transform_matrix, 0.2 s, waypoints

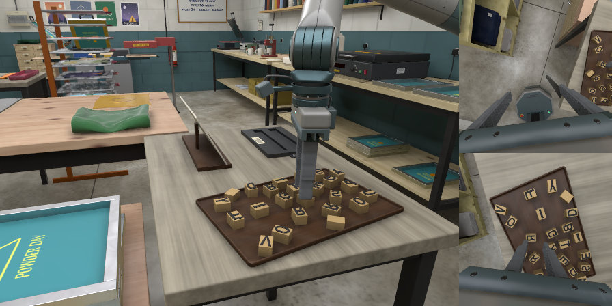R 570 -439 71, -1 0 -100, -67 -74 1, 40. L 565 -98 218, 0 0 -100, 0 -100 0, 128. Base. Camera 1047 -86 361, -59 -72 -35, -77 64 -1
right matrix: 0.741 -0.672 -0.012 0.570 -0.672 -0.741 -0.003 -0.439 -0.007 0.010 -1.000 0.071; gripper: 0.040
left matrix: 1.000 0.000 -0.002 0.565 0.000 -1.000 0.003 -0.098 -0.002 -0.003 -1.000 0.218; gripper: 0.128
base: 0.000 0.000 0.000

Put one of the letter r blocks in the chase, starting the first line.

right matrix: 0.841 -0.541 0.001 0.581 -0.541 -0.841 0.005 -0.431 -0.002 -0.005 -1.000 0.055
left matrix: 1.000 0.000 -0.001 0.565 0.000 -1.000 0.002 -0.098 -0.001 -0.002 -1.000 0.219
